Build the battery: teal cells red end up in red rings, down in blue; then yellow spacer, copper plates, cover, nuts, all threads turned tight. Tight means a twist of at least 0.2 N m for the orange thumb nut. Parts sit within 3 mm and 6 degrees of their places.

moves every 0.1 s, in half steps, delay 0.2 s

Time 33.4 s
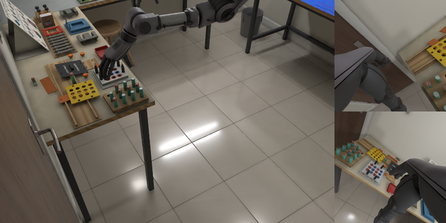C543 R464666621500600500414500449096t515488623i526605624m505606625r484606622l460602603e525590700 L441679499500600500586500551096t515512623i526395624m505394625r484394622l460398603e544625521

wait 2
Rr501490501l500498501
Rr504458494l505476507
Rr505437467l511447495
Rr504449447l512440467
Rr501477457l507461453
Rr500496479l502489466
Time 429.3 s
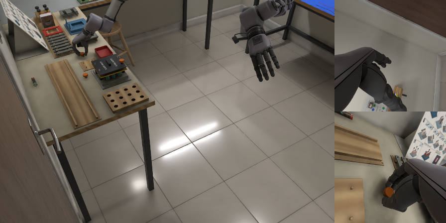C543 R365740625500600500401500512023t515527625i522564626m505565625r489540565l473537559e443637649 L579666472540578451531539587096t515512623i526395624m505394625r484394622l460398603e617646582

Rt501507498i500497499m500498499
Rt502515496i500494497m500496497r500501498l500501498
Rt502522493i499491496m500494496r500500497l500500497
R500498500i499490496m500492496r500500497
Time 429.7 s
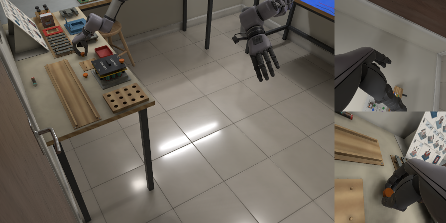C543 R365740625500600500401500512020t515527625i522561626m505562626r489540565l473537559e443637649 L579666472540578451531539587096t515512623i526395624m505394625r484394622l460398603e617646582

R500488500i499489497r500500497l500500498
R500474500m500491496r500500497l500500498
R500462503l500500498
R499454498500498500500i499489496r500501497l500500498
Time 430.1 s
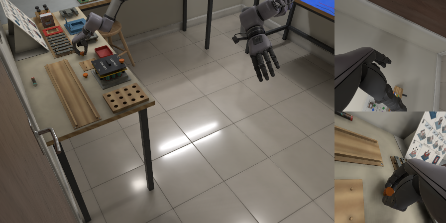C543 R365737625500600500401500512018t515529624i522561626m505563625r489540561l473538556e443635652 L579666472540578451531539587096t515512623i526395624m505394625r484394622l460398603e617646582

R504450485500496500500
R509450468500492500500m500491497r500501497l500501498
R515446446500486500500
R518440430500482500500
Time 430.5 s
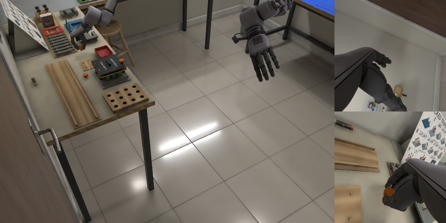C543 R365728623500600500401500510018t514529624i522561626m505562625r488541558l473538554e441630660 L579666472540578451531539587096t515512623i526395624m505394625r484394622l460398603e617646582

R519440421499480498500r500501499l500501499
R520442420499478498500
R518454430500480500500
R515472439500478500500r500501499l500501499
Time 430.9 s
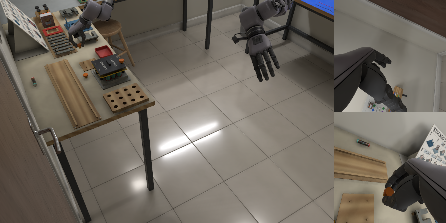C543 R369715608500600500400500496018t514529624i522561626m505562625r488542556l473539552e437624665 L579666472540578451531539587096t515512623i526395624m505394625r484394622l460398603e617646582

R518488444500464500500
R524496445500448500500
R529500449499436498500
R530500450499428498500
